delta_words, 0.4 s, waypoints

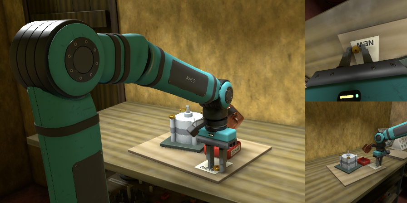R 157 483 994, 0 100 0, -71 0 71, 31. Camera 509, -2 26 96, 100 7 0

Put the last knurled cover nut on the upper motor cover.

R down 1 ccw 1 close 31
